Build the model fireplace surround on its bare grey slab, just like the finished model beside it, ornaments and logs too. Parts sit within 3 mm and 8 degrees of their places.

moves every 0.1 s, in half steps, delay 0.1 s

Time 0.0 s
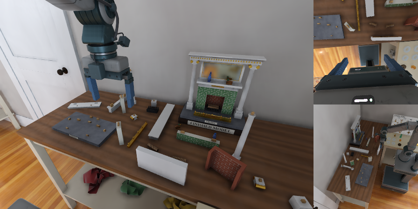C532 R468560345500600500593500464110e447475263

hold
B495500497
B482500490
B465501481
B454501474
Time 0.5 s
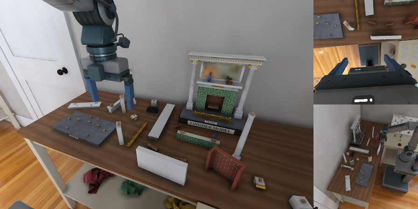C532 R468560341500600500593500463110e447475261

R500498496 B452501473
B459501478
B474501485
R501500502 B489500499
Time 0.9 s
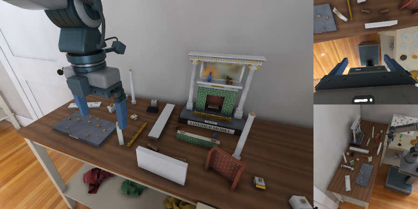C532 R467560321500600500590500456110e441475243

B495500519
B491500539
R495498498 B485499552
B484499553
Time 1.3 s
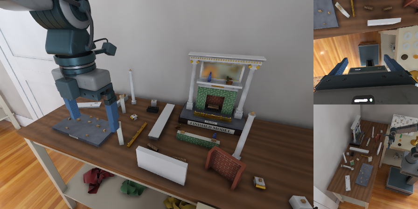C532 R460560320500600500592500462110e438475239

B487500541
B494500520
R503502501 B505500506
R503502501 B520500504
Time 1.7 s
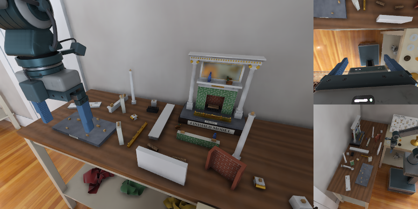C532 R448559318500600500596500471110e434475235

B535500511
B548501518
B558501522
B563501524
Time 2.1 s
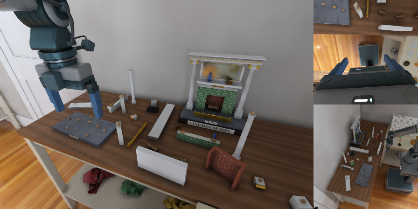C532 R449560333500600500597500475110e437475247

B564501523
B560501523
B553501520
B542501516
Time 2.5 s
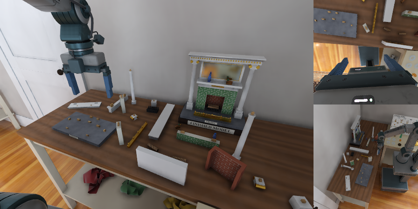C532 R448560359500600500598500481110e442475272

B528501511
B513500504
B506500490
B508500472
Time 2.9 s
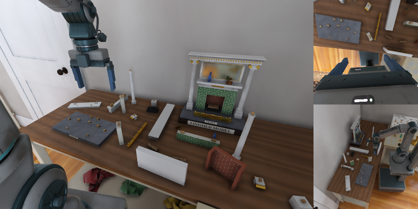C532 R447560370500600500599500484110e444475285

R503500501 B515500453
B520499441
B521499440
B518499448
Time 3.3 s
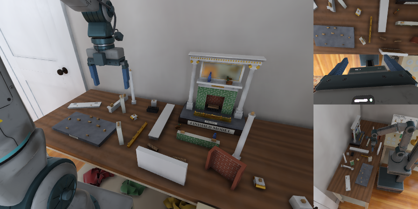C532 R462560374500600500596500471110e447475290

B512500466
hold
hold
R497498499
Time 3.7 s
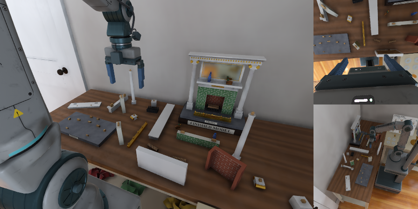C532 R472560376500600500593500463110e451475294

hold
hold
hold
R516506491500504500500
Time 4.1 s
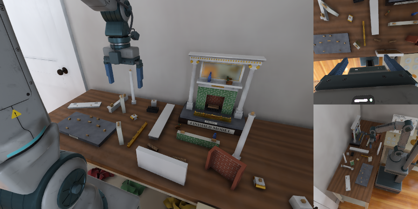C532 R471560376500600500593500464110e450475294

R536516481500510500500
R559526470500516500500
R574532464500520500500
R585536459500524500500
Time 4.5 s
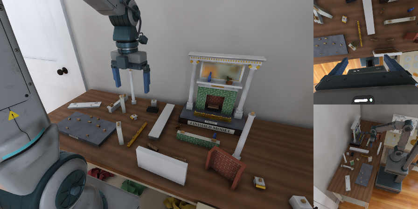C532 R480563372500600500590500456110e451475294

R590538455500526500500
R591540453500526500500
R592540455499526498500
R592538455499526498500
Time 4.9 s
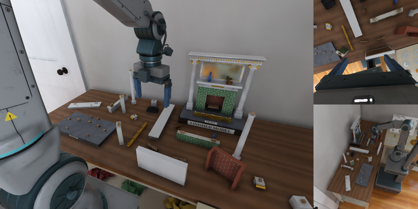C532 R498571363499600501581501441110e453475296

R592540455499526498500
R592540455500524500500
R592540455500524500485
R592538455500526500500
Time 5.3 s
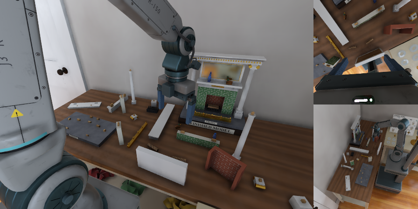C532 R517580353499600500569501427109e459476302

R592538455499526498482
R592540455499526498500
R592540455499526498483
R592540455499526498500
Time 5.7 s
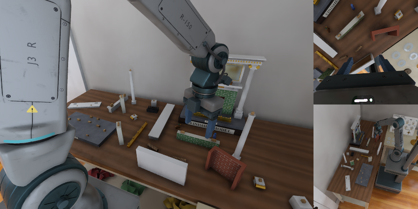C532 R536588344500600500554500416065e469480311

R592538455500526500489
R592538455500526500500
R592540455499526498500
R592540455499524498500
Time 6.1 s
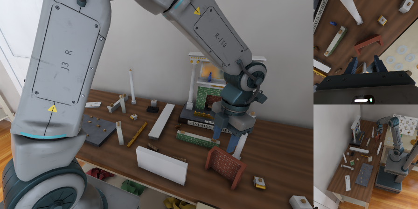C532 R555596335499600500537500407050e483486318

R592540455499524498500
R592538455500526500500
R592538455500526500500
R592540455501526497500
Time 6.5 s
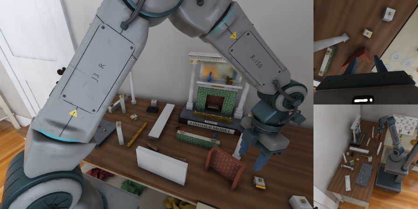C532 R574604326499600500520500402050e499495321

R592540455501526497500
R592540455499526498500
R591540457499524498500
R585538459500522500500
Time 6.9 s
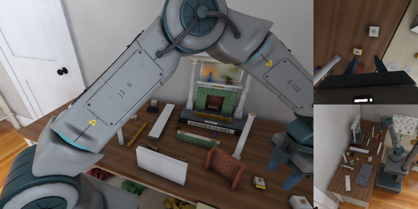C532 R593612317500600500502500400050e515508320

R578534462500520500500
R561528469
R543522478499506498500
R523512488
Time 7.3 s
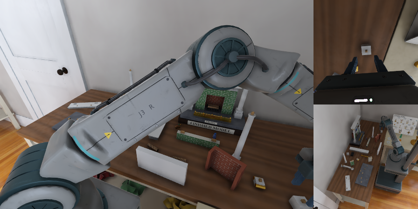C532 R608619309499600500490500400050e527523317

hold
hold
R498498501
hold
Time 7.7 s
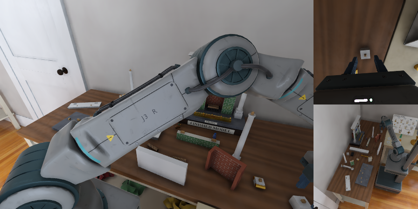C532 R610620309500600500489500401050e530526315

hold
R503520501502500499500
R503540501
R503550501
R501546502
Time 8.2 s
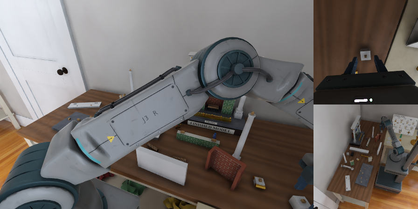C532 R610624309500600500490500401050e531528315

R500540500
R500532500
R500518500
hold
